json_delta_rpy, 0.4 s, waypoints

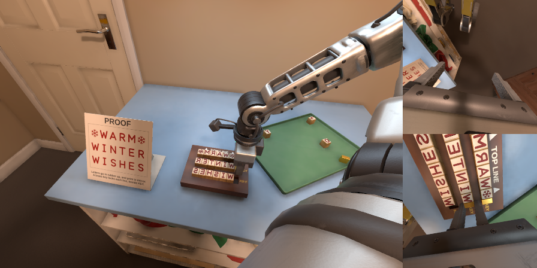R 294 -336 39, 0 0 -100, 66 -75 0, 21. L 283 189 277, 0 0 -100, 0 100 0, 110. Base. Head -37 43. Camera 106 -51 474, 58 -44 -68, -61 -79 0

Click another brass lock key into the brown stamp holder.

{"right": {"position": {"x": 0.0, "y": 0.0, "z": -0.2}, "rotation": {"roll": 0.0, "pitch": 0.0, "yaw": -0.6}, "grip": 0.33}, "left": {"position": {"x": -1.1, "y": 0.6, "z": 0.0}}}
